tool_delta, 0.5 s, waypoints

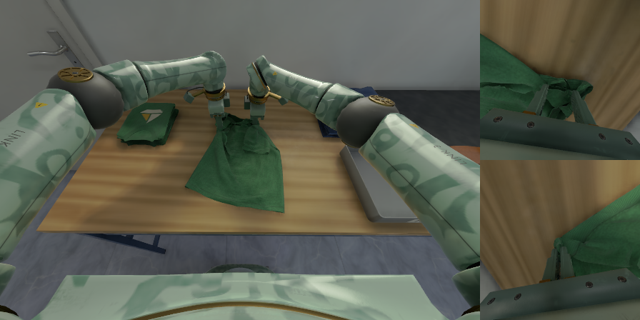R 58 439 502, -1 98 21, -1 21 -98, 4. L -78 428 489, 1 99 13, -8 -13 99, 45. Base. Head 0 55. Camera 472, 0 82 57, 100 0 0

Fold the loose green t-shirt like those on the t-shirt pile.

R500500500500500500496 L500498520500500500500 B499500499
